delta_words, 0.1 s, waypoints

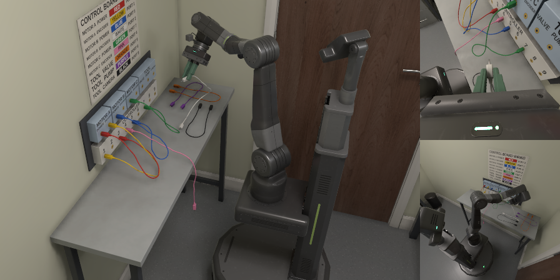R -84 925 1666, -41 77 -49, -77 0 64, 13. Base. Camera 1177, 1 60 80, 100 -1 0

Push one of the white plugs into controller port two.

R left 49 up 100 near 50 tipnear 4 cw 27 tipleft 6 close 13 B500500500
